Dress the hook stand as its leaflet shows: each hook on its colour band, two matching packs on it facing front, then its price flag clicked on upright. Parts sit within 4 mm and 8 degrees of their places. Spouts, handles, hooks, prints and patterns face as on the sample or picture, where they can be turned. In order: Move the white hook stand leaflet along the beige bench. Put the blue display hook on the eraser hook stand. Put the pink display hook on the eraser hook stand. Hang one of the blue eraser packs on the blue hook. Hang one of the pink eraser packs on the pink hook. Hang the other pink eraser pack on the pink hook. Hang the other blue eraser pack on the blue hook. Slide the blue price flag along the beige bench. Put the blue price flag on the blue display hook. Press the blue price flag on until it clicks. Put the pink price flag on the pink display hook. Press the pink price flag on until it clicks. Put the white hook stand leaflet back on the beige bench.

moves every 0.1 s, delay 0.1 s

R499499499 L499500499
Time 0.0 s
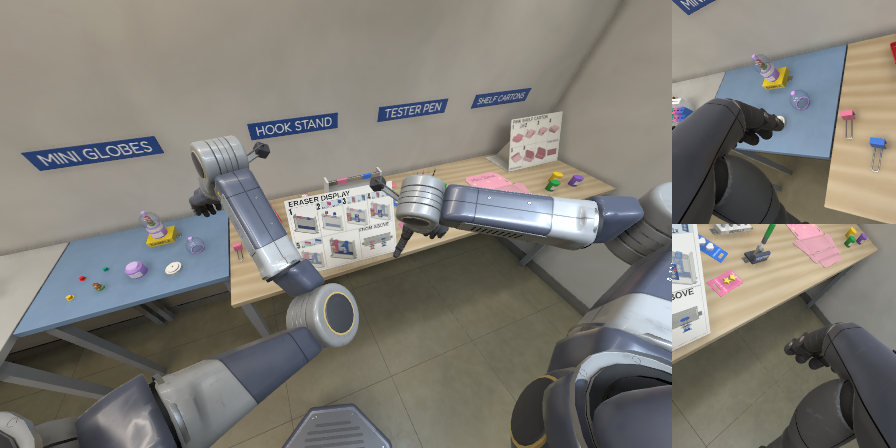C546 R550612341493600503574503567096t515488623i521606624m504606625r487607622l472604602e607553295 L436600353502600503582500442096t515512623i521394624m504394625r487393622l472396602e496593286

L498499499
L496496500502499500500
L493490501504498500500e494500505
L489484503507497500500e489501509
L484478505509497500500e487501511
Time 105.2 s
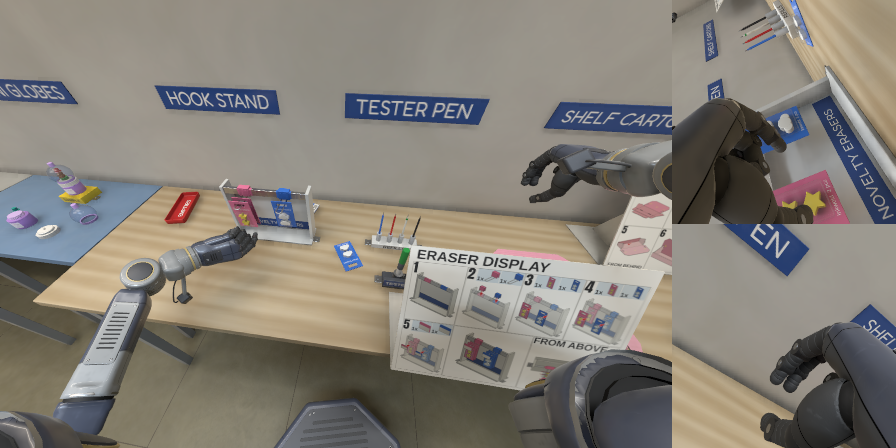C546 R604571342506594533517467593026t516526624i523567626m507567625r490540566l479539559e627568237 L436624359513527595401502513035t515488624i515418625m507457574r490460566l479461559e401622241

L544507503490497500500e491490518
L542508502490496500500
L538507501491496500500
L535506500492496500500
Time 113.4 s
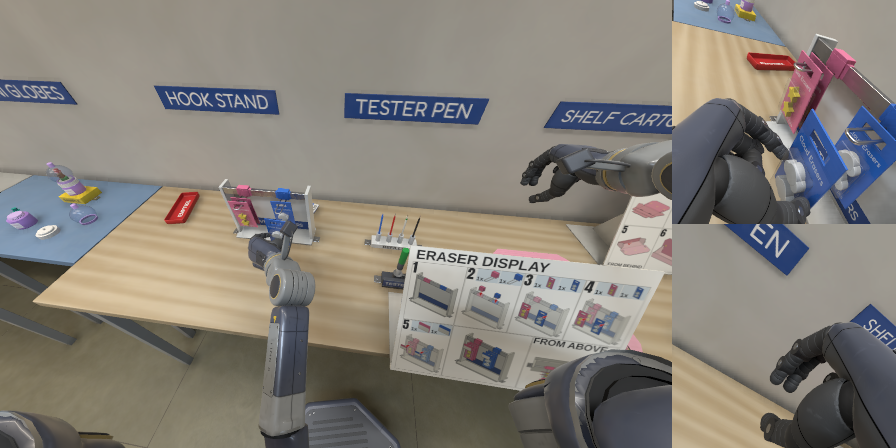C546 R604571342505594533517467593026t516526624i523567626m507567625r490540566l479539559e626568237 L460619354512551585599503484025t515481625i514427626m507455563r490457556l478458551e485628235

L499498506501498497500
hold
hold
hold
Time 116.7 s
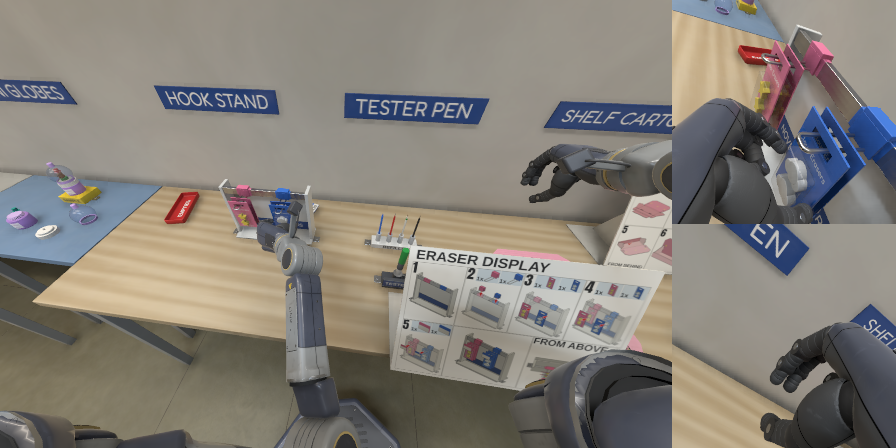C546 R604571341505594533517467593026t516526624i523567626m507567625r490540566l479539559e626567237 L462620367510550586599502487033t515486624i515420626m506457575r490459564l478461559e495620246

L499499497
hold
hold
hold
L498498495
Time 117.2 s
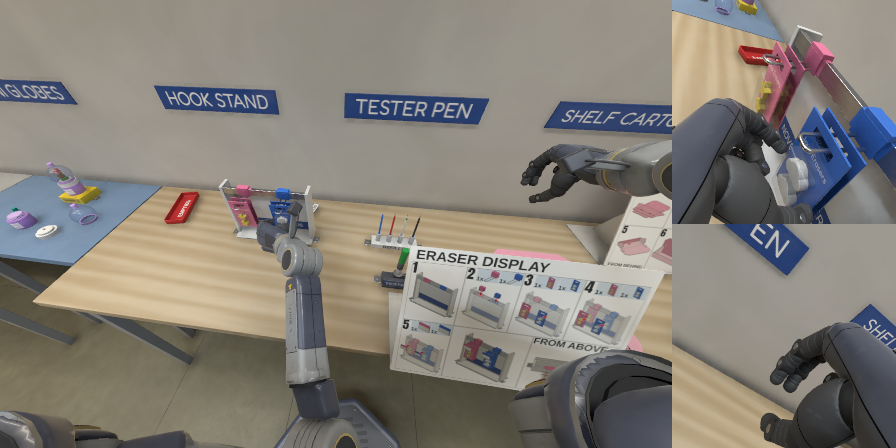C546 R604571341505594533517467593026t516526624i523567626m507567625r490540566l479539559e626567237 L462620367510550586599502487033t515486624i515420626m506457575r490459566l478461560e495620245

L498497491
L497496485
L497495481
L497493477
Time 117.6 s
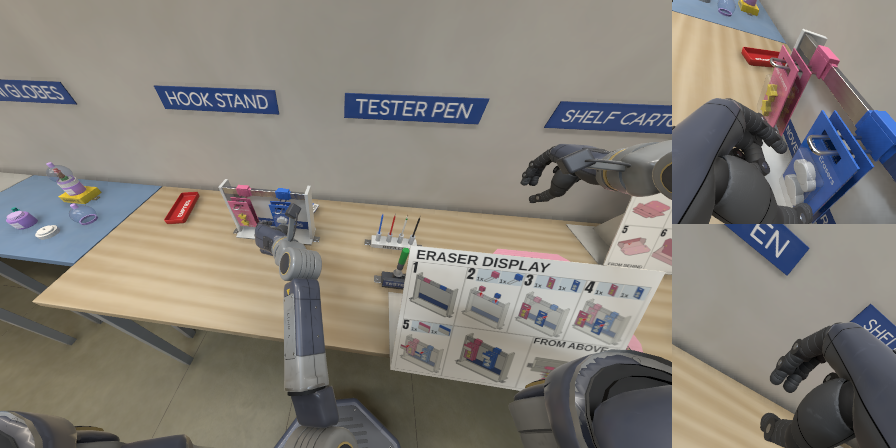C546 R604571341505594533517467593026t516526624i523567626m507567625r490540566l479539559e626567237 L461618362510550586599502487033t515486624i515420626m506457575r490459566l478461560e494621241

L496493476
L497495484
hold
hold
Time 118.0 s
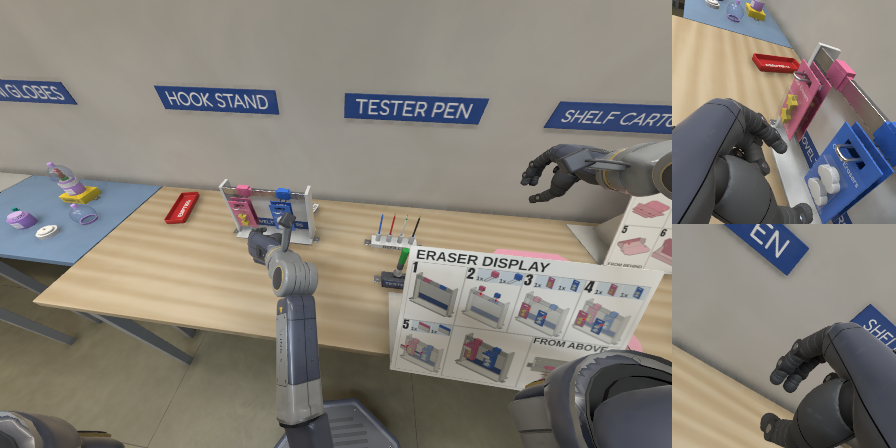C546 R604571342505594533517467593026t516526624i523567626m507567625r490540566l479539559e626567237 L460616355511550586599502487033t515486624i515420626m506457575r490459566l478461560e493623236

hold
hold
R499496498 L499497499
R499492498e500493500 L499492499e498494500
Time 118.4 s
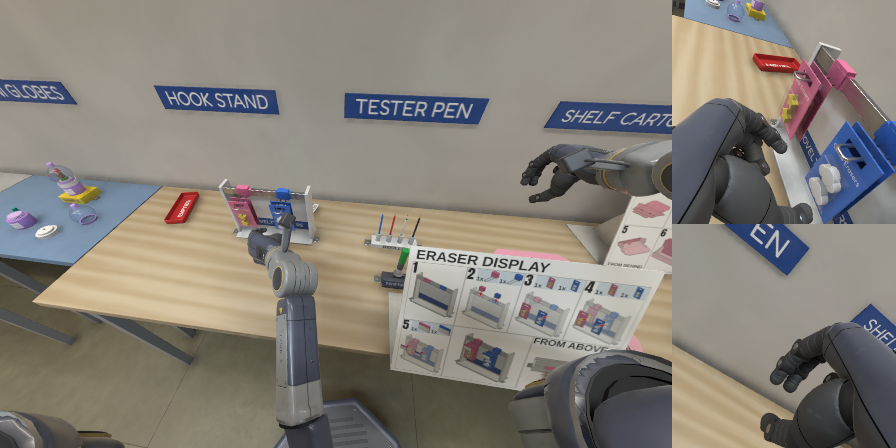C546 R604571342505594533517467593026t516526624i523567626m507567625r490540566l479539559e626567237 L460616355510550586599502487033t515486624i515420626m506457575r490459566l478461560e493623236

R499487499e500487500 L499487499e497488499
R499483499e500483500 L499483499e499483499
R498479499e500481501 L499480499e501480500
R499474499e500478502 L499475499e502477501
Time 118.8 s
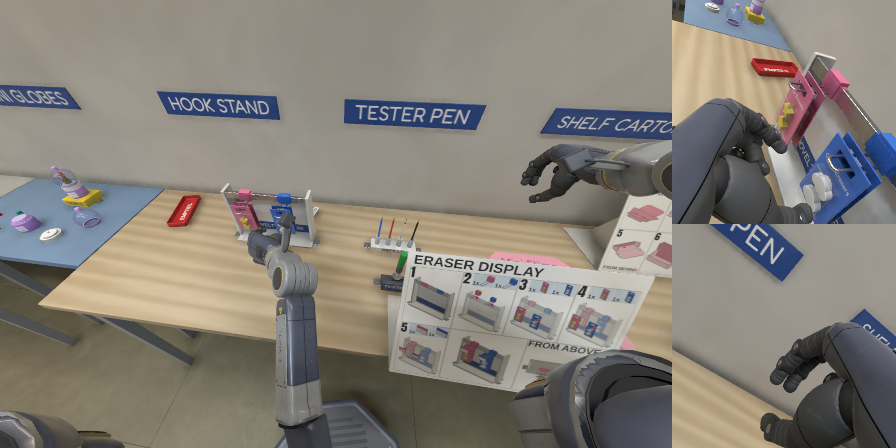C546 R604571342505594533517467593026t516526624i523567626m507567625r490540566l479539559e626567237 L460616355510550586599502487033t515486624i515420626m506457575r490459566l478461560e492623236

R499472499e500476502 L499473499e503476501
R499474498e500476501 L499475499e502477501
R499478498e500478500 L499478499e501479500
R499479499e500480500 L499479499e500480500
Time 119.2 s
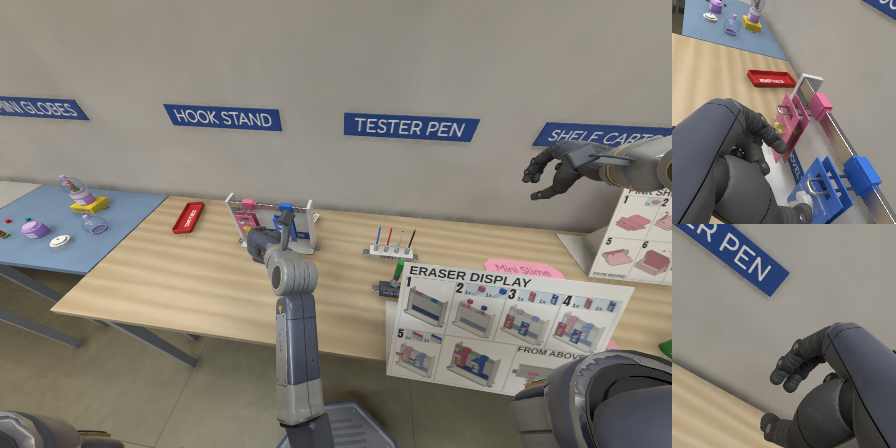C546 R604570342505594533517467593026t516526624i523567626m507567625r490540566l479539559e626567237 L460615355510550586599502487033t515486624i515420626m506457575r490459566l478461560e493622236

R499478499e500480501 L499479499e500480500
R499479499e500481500 L499480499e500480499
R499480499e500480500 L499480499e500479499
R499478498e500479500 L499479499e500479499
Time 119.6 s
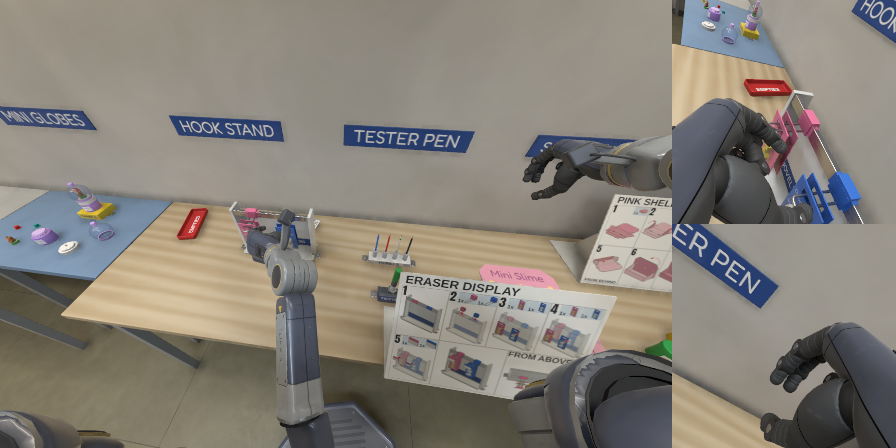C546 R604570342505594533517467593026t516526624i523567626m507567625r490540566l479539559e626565237 L460615355510550586599502487033t515486624i515420626m506457575r490459566l478461560e493621236

R499477498e500479500 L499478498e500479500
R498479498e500480500 L499479498e500480500
R499479499e500480500 L500479499e500480500
R499479499e500480500 L499479499e500479500
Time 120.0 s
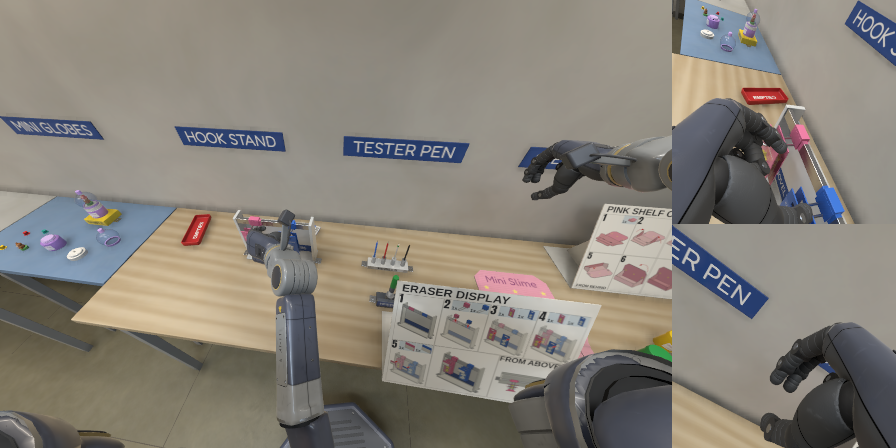C546 R603570341505594533517467593026t516526624i523567626m507567625r490540566l479539559e626565237 L460614355510550586599502487033t515486624i515420626m506457575r490459566l478461560e493621236

R499479499e500480500 L499480499e500479500
R498480499e500481500 L499480499e500480499
R499479498e500480500 L499479499e500479500
R499477498e500479500 L499478499e501478500
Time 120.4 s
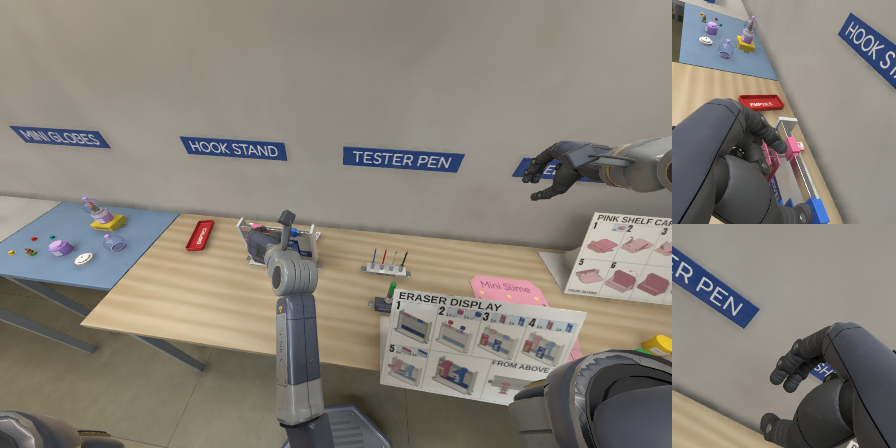C546 R604570342505594533517467593026t516526624i523567626m507567625r490540566l479539559e626567237 L460615355510550586599502487033t515486624i515420626m506457575r490459566l478461560e493622236

R499477498e500479500 L499479499e500479500
R498478499e500479501 L498479498e500479500
R498480499e500481500 L498480498e500480499
R499484499e500483499 L499483499e498482498
